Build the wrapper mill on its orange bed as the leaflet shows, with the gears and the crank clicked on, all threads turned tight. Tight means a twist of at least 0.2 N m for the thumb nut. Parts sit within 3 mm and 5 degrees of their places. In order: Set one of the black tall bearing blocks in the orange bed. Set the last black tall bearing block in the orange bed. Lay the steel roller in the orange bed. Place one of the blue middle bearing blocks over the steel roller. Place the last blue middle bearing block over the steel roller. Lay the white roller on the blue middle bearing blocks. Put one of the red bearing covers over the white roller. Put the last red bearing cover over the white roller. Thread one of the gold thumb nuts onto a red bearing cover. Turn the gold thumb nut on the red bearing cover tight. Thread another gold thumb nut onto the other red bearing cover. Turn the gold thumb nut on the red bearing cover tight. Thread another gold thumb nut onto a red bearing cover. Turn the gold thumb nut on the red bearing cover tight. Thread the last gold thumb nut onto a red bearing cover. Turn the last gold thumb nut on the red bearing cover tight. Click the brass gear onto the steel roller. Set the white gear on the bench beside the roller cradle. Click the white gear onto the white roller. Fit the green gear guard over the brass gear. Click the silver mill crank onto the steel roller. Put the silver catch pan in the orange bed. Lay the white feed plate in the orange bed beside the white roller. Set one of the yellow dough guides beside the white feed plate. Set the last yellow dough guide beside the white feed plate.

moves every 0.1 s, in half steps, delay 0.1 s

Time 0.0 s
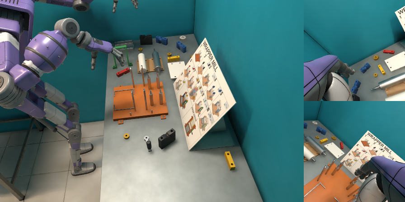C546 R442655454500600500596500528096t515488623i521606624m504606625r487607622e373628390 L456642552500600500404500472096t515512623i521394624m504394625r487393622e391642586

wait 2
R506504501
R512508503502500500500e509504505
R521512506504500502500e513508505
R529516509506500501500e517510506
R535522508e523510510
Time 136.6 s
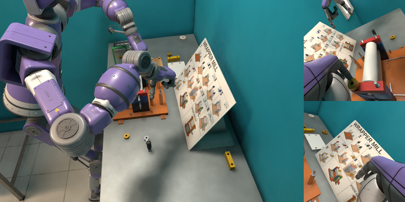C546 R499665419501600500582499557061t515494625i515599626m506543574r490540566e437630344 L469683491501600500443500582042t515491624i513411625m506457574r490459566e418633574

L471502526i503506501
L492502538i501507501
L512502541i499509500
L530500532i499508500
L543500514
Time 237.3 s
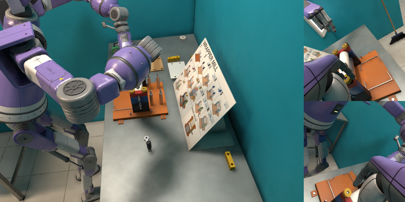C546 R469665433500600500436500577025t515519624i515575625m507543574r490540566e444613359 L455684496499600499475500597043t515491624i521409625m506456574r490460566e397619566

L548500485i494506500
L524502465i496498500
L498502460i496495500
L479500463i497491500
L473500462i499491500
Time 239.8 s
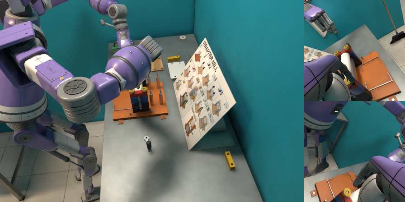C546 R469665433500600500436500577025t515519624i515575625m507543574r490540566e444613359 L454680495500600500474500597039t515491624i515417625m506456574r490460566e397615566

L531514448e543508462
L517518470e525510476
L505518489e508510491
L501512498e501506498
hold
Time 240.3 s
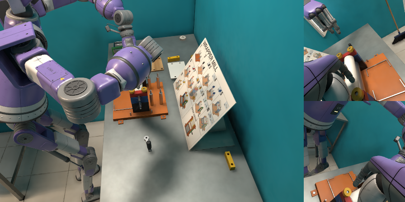C546 R469665433500600500436500577025t515519624i515575625m507543574r490540566e444613359 L461684485499600501474499596039t515490624i515416625m506456574r490460566e406617559

hold
hold
L500500500500476500500t500497500i500503500e496474505
L502500501500450500500t500492500i500509500
L499498502500440500500t500489500i500512500
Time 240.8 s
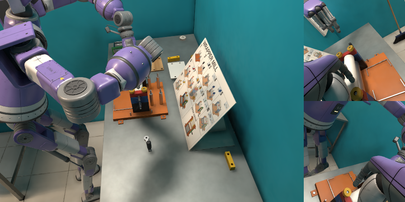C546 R469665433500600500436500577025t515519624i515575625m507543574r490540566e444613359 L461684485499600501463499593037t515489624i515418625m506456574r490460566e406612559

L497500501500440500500t500489500i500510500e495460502
L498500499499438502500t500496500i500504500e492506508
L501500498497436501500t500498500i500503500e490552513
L502500501498432499500t500501500i500501500e492572509
L502500501501416498500t500495499i500506499m500500499r500500499
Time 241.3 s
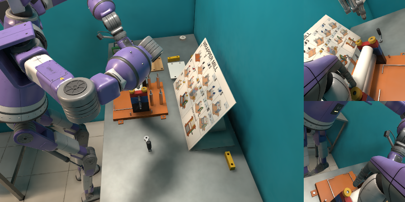C546 R469665433500600500436500577025t515519624i515575625m507543574r490540566e444613359 L460684485498600500423499564021t515479624i515429625m506456574r490460566e404612561

L502496501501400498500t500498500i500501500m500500501r500500501
L503498499501392498500t500495499i500504499m499500500r500501500
L502500501500398500500t501490498i501509498m500500498r500500498
L500500500500434500500t500501500i500498500m500500501r499500500
L500500500i499495501m500500501r500500501
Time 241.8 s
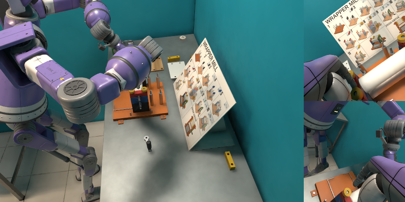C546 R469665433500600500436500577025t515519624i515575625m507543574r490540566e444613359 L461684485499600498402499479011t515472623i516436624m506457573r490460565e411627551

Lt500505501i499494501
L500502500502500501500t500502501i499498501
hold
Lt500499500
L500500500t500496500i500504500
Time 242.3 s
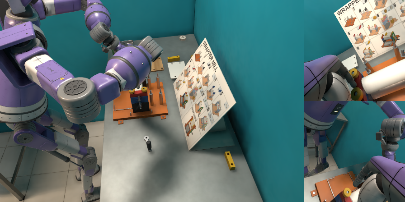C546 R469665433500600500436500577025t515519624i515575625m507543574r490540566e444613359 L461684485500600499404499473019t515477625i515430626m506457574r490460566e412627551

Lt500494500i500507500
Li500507500
Lt500495500i501507500
Lt500500499i501507500
Lt500491498i501510497r500500499
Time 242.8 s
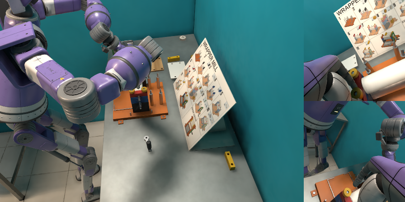C546 R469665433500600500436500577025t515519624i515575625m507543574r490540566e444613359 L461684485499600499404499473011t515473625i515436626m506457574r490460566e412627550

Lt502475491i504524489m500500497r500500497
Lt504461483i507536480
Lt505458480i508538478m500500497r500500497
Lm500500497r500500497
Lm500500497r500500497
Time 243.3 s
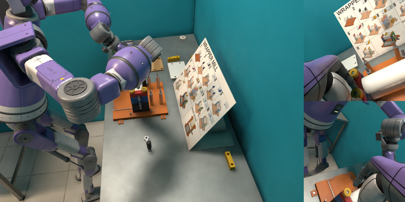C546 R469665433500600500436500577025t515519624i515575625m507543574r490540566e444613359 L461684485499600499404499473008t515471624i516439625m506456571r490460562e412627550

Lm500500497r500500497
Lm500500497r500499497
L500498500500502500500
L500500500500516500500m500500497r500499498e493488512
L500500500500532500500
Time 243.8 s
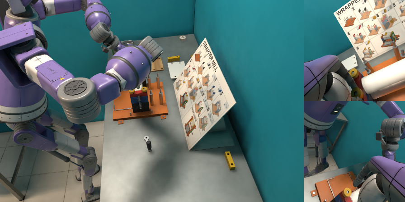C546 R469665433500600500436500577025t515519624i515575625m507543574r490540566e444613359 L461684485499600499403499477008t515471624i516439625m506456566r490459558e412626551

L500498500500540500500m500500497r500499498
L500500500500540500500
L500500500500540500500
L500498500500540500500m500499499r500499499
L500498500500542500500e482482521
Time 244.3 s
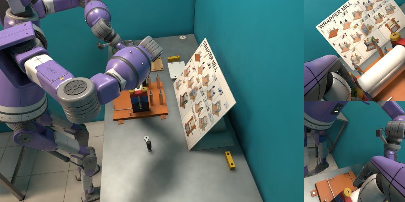C546 R469665433500600500436500577025t515519624i515575625m507543574r490540566e444613359 L461684485499600500400499509008t515471624i516439625m506456563r490458556e408624556

L500500500500540500500
L500500500497540501500
L499498502497540501500
L499498502500540500500
L500500500500540500500
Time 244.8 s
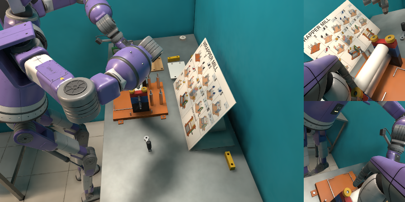C546 R469665433500600500436500577025t515519624i515575625m507543574r490540566e444613359 L461684485499600499411499545009t515470624i516438625m506455563r490457555e404620561

L500498500500540500500e499476502
L501498503500540500500
L500500500500540500500
L500498500500540500500
L499498502500540500500
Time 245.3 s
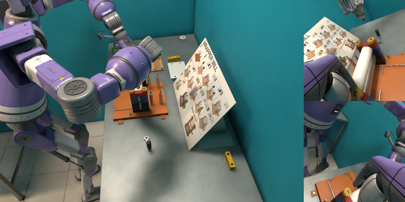C546 R469665433500600500436500577025t515519624i515575625m507543574r490540566e444613359 L461684485499600500432500573009t516471624i516439625m506455563r490457555e403616562

L499500502500542500500
L499500502500542500500
L499498502502542501500
L502498501502540501500
L502500501500542500500
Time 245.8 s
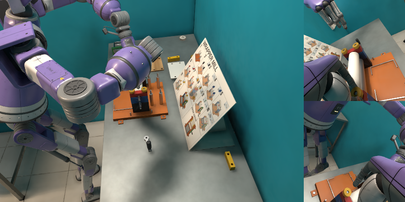C546 R469665433500600500436500577025t515519624i515575625m507543574r490540566e444613359 L461684485499600500466499594008t516470624i516438625m506455563r490457555e405619560

L499498502500542500500
L499498502502540501500e517512481
L500500500502540501500
L500500500500542500500
L499498502500542500500
